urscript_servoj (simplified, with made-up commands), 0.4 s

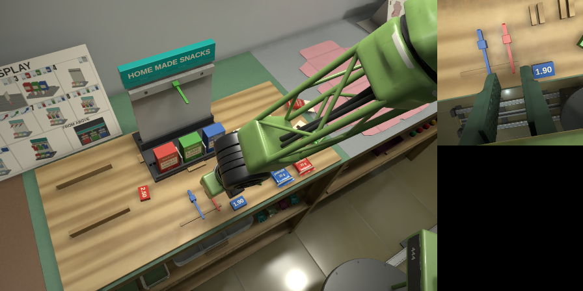R joints -5 27 123 -35 22 74, 736 9 137, 21 -20 -96, -61 -79 3, 25. Torso joints 554. Base. Camera 646 336 806, 17 -55 -82, -93 -36 5
servoj([-0.0907, 0.4794, 2.1429, -0.6096, 0.3841, 1.2940])
rq_move(194)
set_torso([0.554])
set_base([0.000, 0.000, 0.0000])

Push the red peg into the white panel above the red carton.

servoj([-0.0738, 0.5685, 2.1565, -0.6938, 0.2964, 1.4229])
set_base([0.000, 0.000, -0.0001])
